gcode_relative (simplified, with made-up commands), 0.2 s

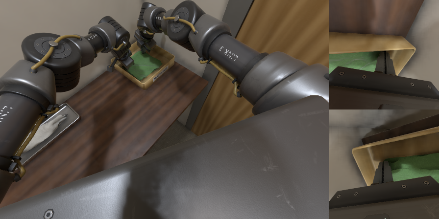R 788 -136 30, 38 13 -92, -80 -45 -40, 2. L 719 -16 31, 45 0 -89, 80 45 40, 2. Base. Camera 110 -22 603, 43 -16 -89, -34 -94 0

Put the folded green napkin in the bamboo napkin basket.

T1 G91 G1 X0.0 Y0.0 Z0.0 A0.0 B0.0 C0.0 S11.8
T2 G91 G1 X0.0 Y0.0 Z0.0 A0.0 B0.0 C0.0 S13.9
